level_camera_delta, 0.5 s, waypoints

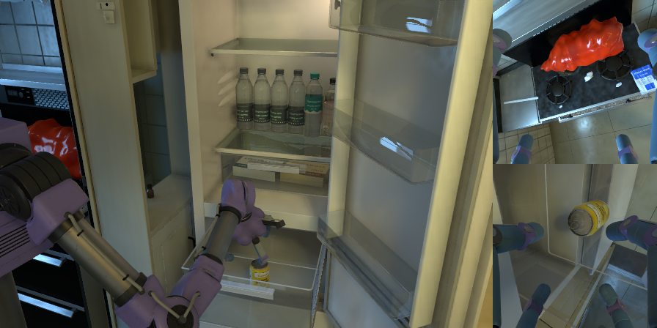R -6 769 1149, 9 88 46, -82 33 -47, 112, tips 0 -66 179, 65 0 179, 0 66 179, -66 0 178. L -1003 199 1577, 13 73 67, 99 -13 -5, 195, tips 0 110 179, 110 0 179, 0 -110 179, -110 0 179. Camera 1674, -1 39 92, 100 2 0

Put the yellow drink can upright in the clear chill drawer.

R467432471500499501501t500500500i500500500m500501500r499500500 L500500500500500500500
